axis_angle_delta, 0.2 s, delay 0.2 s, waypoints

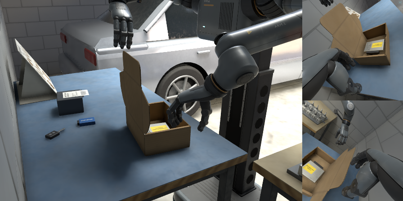R 569 -6 1148, 13 -1 -99, 26 96 3, 68, tips 17 5 123, 27 88 125, 6 89 124, -16 89 121. L 528 316 960, 4 -8 -100, -46 88 -9, 51, tips 17 -13 123, 27 -81 125, 6 -81 124, -16 -81 121. Base. Camera 975 833 1306, -49 -79 -38, -85 53 -1

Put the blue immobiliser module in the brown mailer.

right position: 3.4 -3.9 0.0; rotation: -0.17 -0.98 0.00 3.2; gripper: 6.8; thumb: 0.0 0.0 0.0; index: 0.0 0.0 0.0; middle: 0.0 0.0 0.1; ring: 0.0 0.0 0.0
left position: -0.1 0.0 -0.1; gripper: 5.2; thumb: 0.0 0.0 0.0; index: 0.0 0.0 0.0; middle: 0.0 0.0 0.0; ring: 0.0 0.0 0.0
base: 0.0 0.0 0.0
